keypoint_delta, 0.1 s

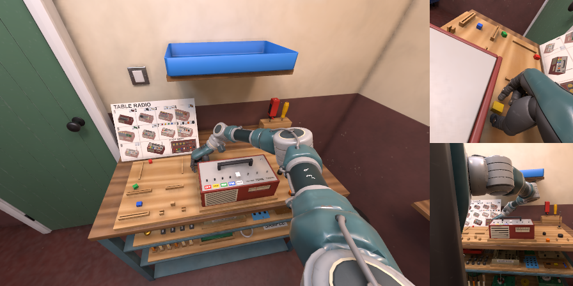R -75 596 504, -5 97 -22, -100 -7 -6, 15, tips 15 25 124, 15 67 125, 7 44 74, -10 40 66, -22 39 59. Base. Head -31 40. Camera 630, 0 64 77, 100 0 0

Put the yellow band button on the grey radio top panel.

R500501499497500500506501500t500503500i500498500m500500500r500500500l500500500
